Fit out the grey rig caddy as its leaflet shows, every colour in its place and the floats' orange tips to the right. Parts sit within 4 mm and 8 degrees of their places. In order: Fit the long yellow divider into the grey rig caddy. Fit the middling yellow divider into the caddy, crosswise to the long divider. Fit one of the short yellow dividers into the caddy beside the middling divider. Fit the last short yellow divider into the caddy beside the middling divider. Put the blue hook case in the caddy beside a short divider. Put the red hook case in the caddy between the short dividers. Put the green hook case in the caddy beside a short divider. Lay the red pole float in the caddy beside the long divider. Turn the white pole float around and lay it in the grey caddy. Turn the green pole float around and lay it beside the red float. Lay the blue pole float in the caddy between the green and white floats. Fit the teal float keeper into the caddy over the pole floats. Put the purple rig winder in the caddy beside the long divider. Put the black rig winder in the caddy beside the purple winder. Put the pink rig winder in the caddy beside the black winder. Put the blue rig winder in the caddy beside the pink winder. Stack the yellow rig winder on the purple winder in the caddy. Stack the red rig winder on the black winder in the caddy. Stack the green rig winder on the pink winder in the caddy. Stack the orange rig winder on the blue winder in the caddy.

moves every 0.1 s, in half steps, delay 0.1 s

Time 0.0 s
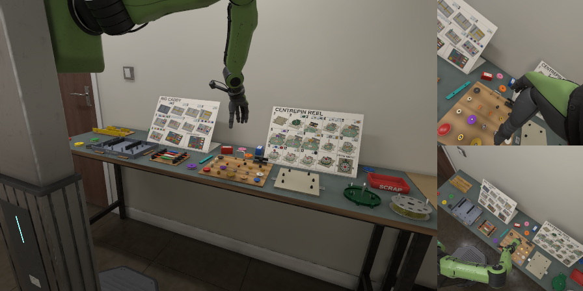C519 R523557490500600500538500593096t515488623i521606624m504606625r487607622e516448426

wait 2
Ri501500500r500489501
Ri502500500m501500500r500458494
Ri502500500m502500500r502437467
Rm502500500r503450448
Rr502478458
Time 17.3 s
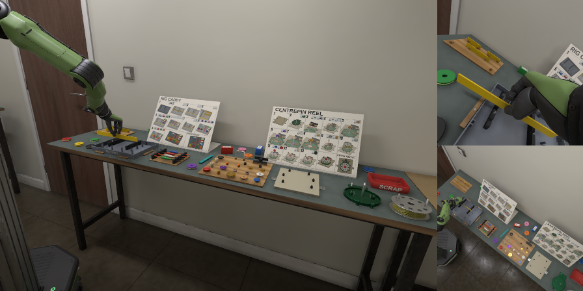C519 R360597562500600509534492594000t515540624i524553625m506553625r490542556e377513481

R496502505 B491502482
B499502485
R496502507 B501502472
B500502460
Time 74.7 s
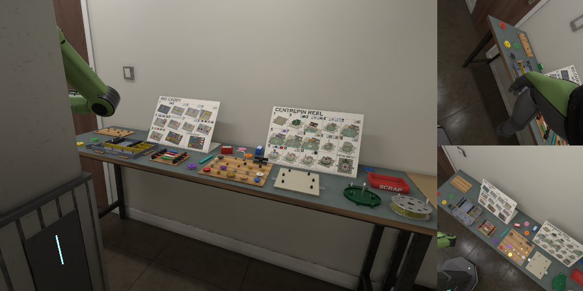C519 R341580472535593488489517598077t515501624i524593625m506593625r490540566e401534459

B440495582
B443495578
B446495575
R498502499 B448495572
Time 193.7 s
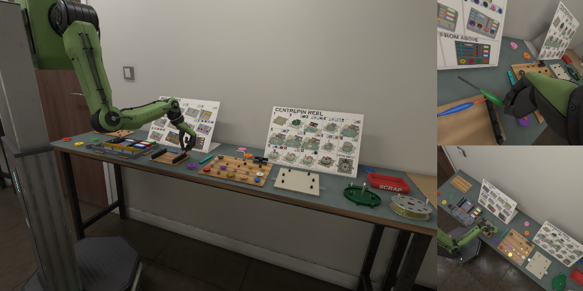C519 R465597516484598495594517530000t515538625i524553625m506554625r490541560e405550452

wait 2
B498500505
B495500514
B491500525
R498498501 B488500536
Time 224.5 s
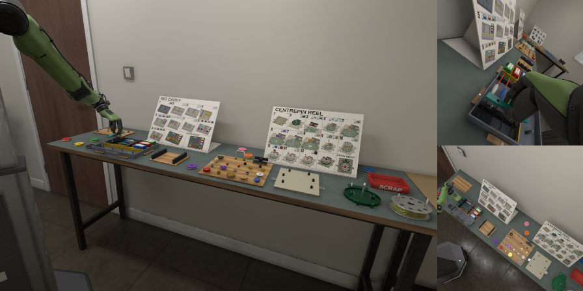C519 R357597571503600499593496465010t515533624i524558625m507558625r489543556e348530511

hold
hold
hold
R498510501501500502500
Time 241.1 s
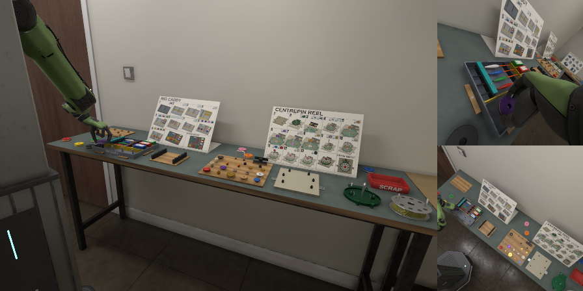C519 R347602547503600501598497519040t515519624i524574625m506575625r490544555e364537484

R500508500
R498508499
R500504500500500500500
hold
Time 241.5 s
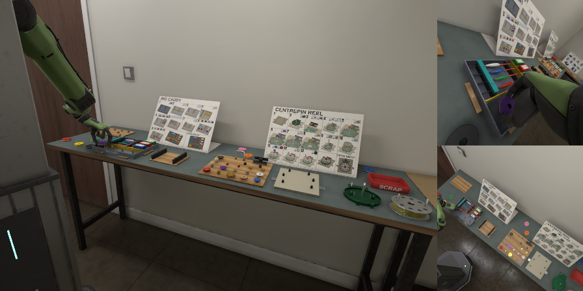C519 R347604547502600501598498519040t515519624i524574625m506575625r490544555e364537484

R500500500
hold
R500502500
R500514500499500502500
R500526500499500504500
R500528500
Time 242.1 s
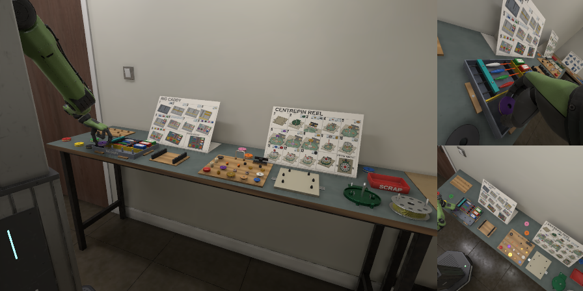C519 R347605547502600501598498519040t515519624i524574625m506575625r490544555e363537484

R500522500
R500512500499502502500
hold
R500498500500500500500
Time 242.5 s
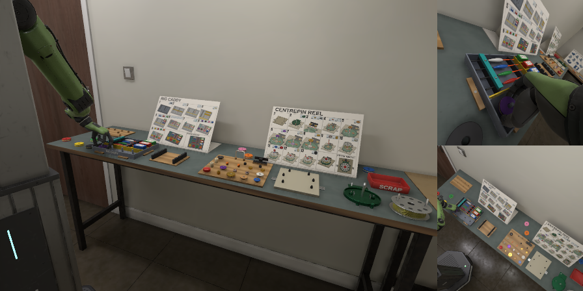C519 R347609547500600500598500519040t515519624i524574625m506575625r490544555e362537484

hold
hold
R500500500t501514497i499493499m500493498
Rt500505500i500498500m500498500
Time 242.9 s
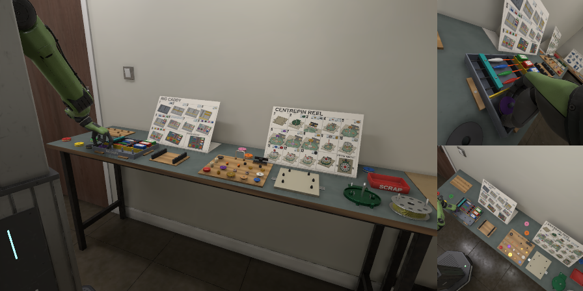C519 R347609547500600500598500519040t515519624i524574625m506575625r490544555e362537484

Rt500499500i500501500m500501500
Rt500498500i500502500m500502500
Rt500497500i500503500m500503500
Ri500503500m500503500
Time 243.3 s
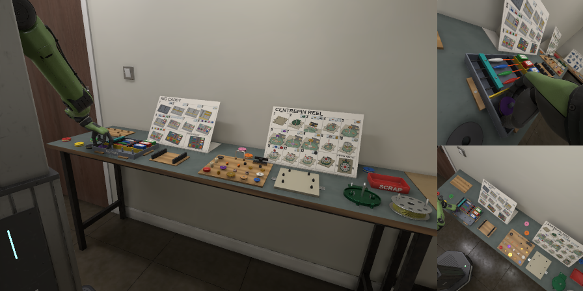C519 R347609547500600500598500519044t515517625i524576625m506577625r490544555e361537484

Rm500502500
Rt500498500
R498498499
R498486499501500498500
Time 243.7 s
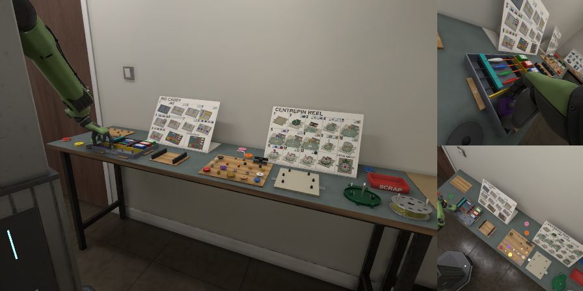C519 R347609547500600500598500519048t515515625i524578625m506579626r490544555e361537484

R498470499501498496500t501498500
R500452506503494497500r500499501
R499446510503486497500t500496500i500504500m500504500r500498505
R494458515501476498500t500496500i500505500m500505500
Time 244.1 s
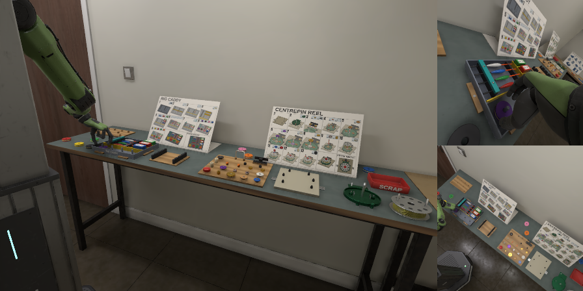C519 R347602548502600501598498521050t515514625i524578625m506579626r490543556e364537484

R487478517498468501500i500505500r500499505
R481492515497464503500r500499505
R479494515497464503500r500499505
R478496512497462503500r500499504
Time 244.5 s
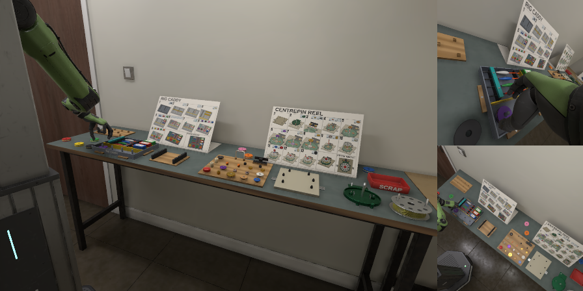C519 R344598551501600500590499543058t515510625i524584625m506584626r490541563e368536484

R478498512499462504500
R476500510499462502500
R477500508499464502500
R477502506499464502500
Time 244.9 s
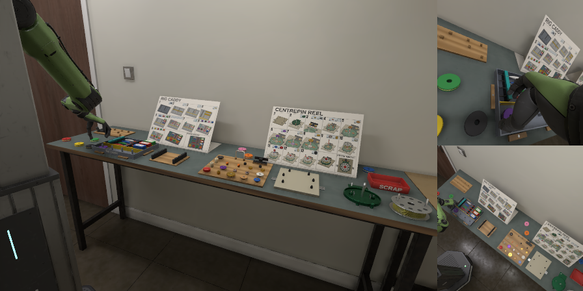C519 R340597553499600499576501565059t515510625i524584625m506584626r490540566e371536483

R476502505500462500500
R476500505500462500500
R476500505500462500500
R474502505502464499500
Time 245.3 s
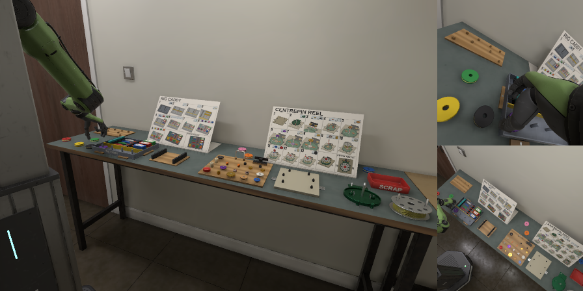C519 R335598554500600499556501583059t515510625i524584625m506584626r490540566e373536482

R474504503502464499500
R473508501502462499500
R471512498502464499500
R474518495502468501500
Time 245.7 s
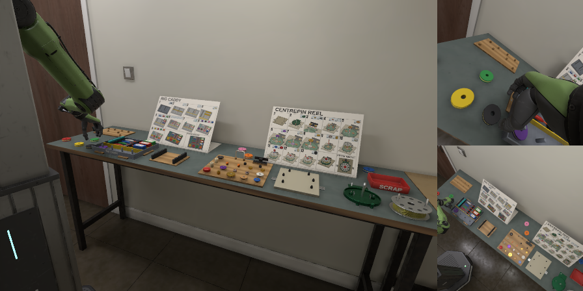C519 R330599555501600500532500595059t515510625i524584625m506584626r490540566e375537481

R479524494501476502500
R487518496499486502500
hold
R498500499500500500500
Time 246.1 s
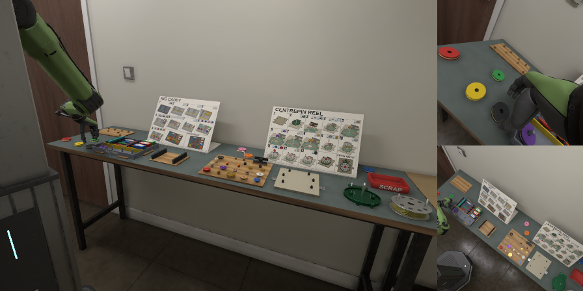C519 R326602554500600500518500598059t515510625i524584625m506584626r490540566e374538479

hold
R501502498500500500500
R499516498500494500500
R499530498500488500500
R499536498500486500500
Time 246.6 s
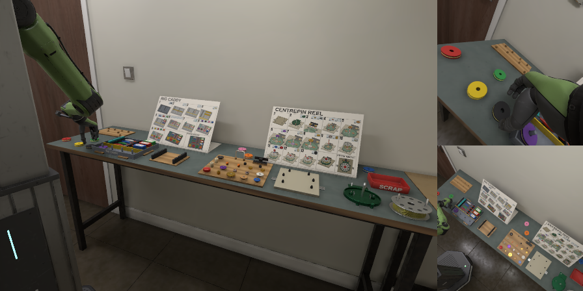C519 R326604554500600500516500599059t515510625i524584625m506584626r490540566e374538478

R500532500500488500500
R500526500500492500500
R500520500500494500500
hold
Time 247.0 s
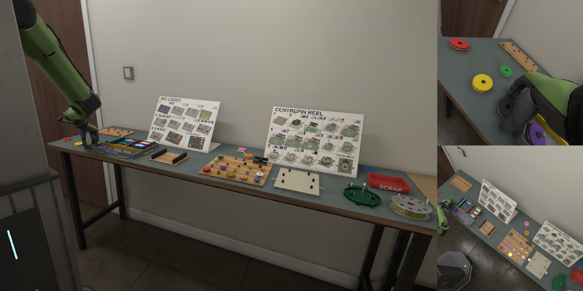C519 R326611554500600500508500600059t515510625i524584625m506584626r490540566e373539477

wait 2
Rt500504500i500496500m500496500
Rt500505500i500495500m500495500
Ri500495500m500495500
Rt500504500i500495500m500495500
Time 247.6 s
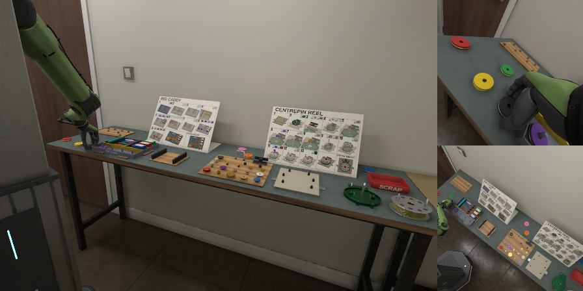C519 R326611554500600500507500600053t515513625i524581625m506581626r490540566e372540477

Rt500504500i500495500m500495500
Rt500504500i500495500m500495500
Rt500504500i500495500m500495500
Rt500499500i499500500m500495500
